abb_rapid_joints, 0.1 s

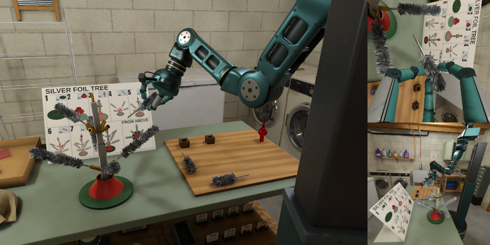R joints -49 23 95 31 -105 43, 379 441 258, 40 55 -73, 89 -4 45, 33, tips 0 -21 151, 27 15 152, -19 11 150. Torso joints 835. Base. Camera -461 260 526, 93 8 -37, 8 -100 1
MoveAbsJ [-48.8,22.7,95.1,31.1,-104.8,43.5], vmax, fine, tool0;
g_MoveTo 32.7;
Set_thumb [0.0,-20.8,151.0];
Set_index [26.8,15.5,152.2];
Set_middle [-19.2,11.1,150.0];
Set_torso [835.4];
Set_base [0.0,0.0,0.0];

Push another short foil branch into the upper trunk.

MoveAbsJ [-51.6,24.0,97.2,38.7,-105.1,67.5], vmax, fine, tool0;
g_MoveTo 18.1;
Set_thumb [1.0,-14.1,148.0];
Set_index [3.8,2.5,140.4];
Set_middle [-6.2,14.1,146.0];
Set_base [-0.1,0.0,0.0];
